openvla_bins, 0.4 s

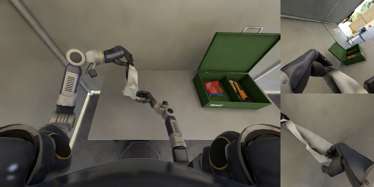R -21 24 664, -100 -3 2, 4 -84 54, 33, tips 15 24 124, 21 72 125, 4 71 125, -12 72 121, -27 74 109. L -50 -157 494, 60 21 77, -71 59 39, 0, tips 15 -41 125, 25 -50 126, 4 -49 126, -12 -47 122, -28 -49 109. Base. Head 0 57. Camera 803, 0 -54 -84

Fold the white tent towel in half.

117 128 127 128 128 128 91 128 129 128 128 127 129 127 127 128 128 128 128 128 128 128 128 128 128 128 128 128 0 128 128 128 128 128 128 128 128 128 128 128 128 128 128 128 128 128 128 128 128
